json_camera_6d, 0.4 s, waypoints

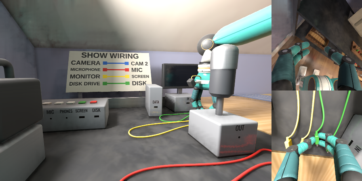R 254 80 453, 4 98 19, -42 -16 89, 5, tips 0 -10 144, 12 11 146, -12 11 146. L -272 392 10, -7 62 78, 73 -50 46, 40, tips 0 29 145, 12 -28 146, -12 -28 146. Base. Camera 937, 0 -99 -12
{"right": {"position": [0.254, 0.080, 0.453], "rotation": [-0.906, 0.121, -0.405, -0.420, -0.157, 0.894], "gripper": 0.005, "thumb": [0.000, -0.010, 0.144], "index": [0.012, 0.011, 0.146], "middle": [-0.012, 0.011, 0.146]}, "left": {"position": [-0.272, 0.392, 0.010], "rotation": [-0.676, -0.603, 0.423, 0.733, -0.497, 0.464], "gripper": 0.040, "thumb": [0.000, 0.029, 0.145], "index": [0.012, -0.028, 0.146], "middle": [-0.012, -0.028, 0.146]}, "base": [0.000, 0.000, 0.000]}

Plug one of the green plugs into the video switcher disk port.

{"right": {"position": [0.243, 0.079, 0.449], "rotation": [-0.907, 0.120, -0.404, -0.420, -0.157, 0.894], "gripper": 0.000, "thumb": [0.000, -0.011, 0.144], "index": [0.012, 0.011, 0.146], "middle": [-0.012, 0.011, 0.146]}, "left": {"position": [-0.273, 0.392, 0.010], "rotation": [-0.674, -0.604, 0.425, 0.735, -0.495, 0.463], "gripper": 0.040, "thumb": [0.000, 0.029, 0.145], "index": [0.012, -0.027, 0.146], "middle": [-0.012, -0.028, 0.147]}, "base": [0.000, 0.000, 0.000]}
